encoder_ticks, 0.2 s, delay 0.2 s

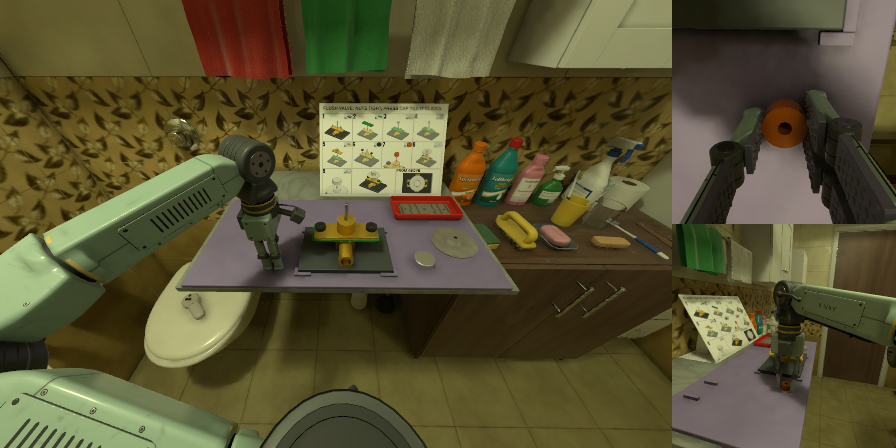R joints -88 104 73 118 69 98 53, 586 179 33, 0 0 -100, -100 -7 0, 28. Torso joints 604. Base. Camera 241 6 438, 76 6 -65, 7 -100 0
1043,3232,2876,3387,2837,3162,2650,28,604,0,0,2048

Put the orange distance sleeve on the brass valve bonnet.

1047,3253,2844,3363,2806,3187,2656,13,604,0,0,2048
